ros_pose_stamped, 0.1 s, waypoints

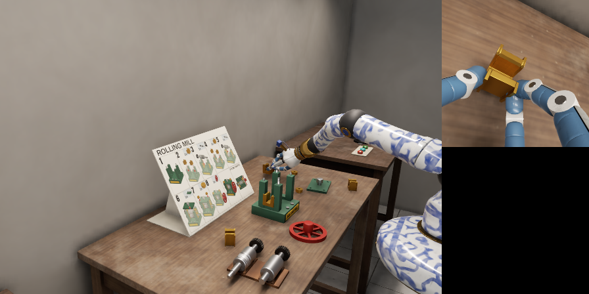R 758 -375 849, 80 -13 -59, -16 -99 0, 17, tips 0 -39 146, 5 2 147, -5 2 147. Base. Camera 100 1064 1402, 53 -80 -28, -83 -56 1
pose: {position: {x: 0.7581, y: -0.3748, z: 0.8487}, orientation: {x: 0.888, y: -0.073, z: 0.453, w: 0.037}}
gripper: {position: 0.0171}
thumb: {thumb_x: 0.0000, thumb_y: -0.0392, thumb_z: 0.1462}
index: {index_x: 0.0050, index_y: 0.0019, index_z: 0.1469}
middle: {middle_x: -0.0049, middle_y: 0.0018, middle_z: 0.1473}
base: {forward: 0.0000, left: 0.0000, turn_left: 0.000}

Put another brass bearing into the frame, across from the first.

pose: {position: {x: 0.7267, y: -0.3317, z: 0.9003}, orientation: {x: 0.888, y: -0.072, z: 0.453, w: 0.031}}
gripper: {position: 0.0326}
thumb: {thumb_x: 0.0000, thumb_y: -0.0144, thumb_z: 0.1383}
index: {index_x: -0.0249, index_y: -0.0141, index_z: 0.1210}
middle: {middle_x: 0.0258, middle_y: -0.0151, middle_z: 0.1211}
base: {forward: -0.0001, left: 0.0003, turn_left: 0.000}
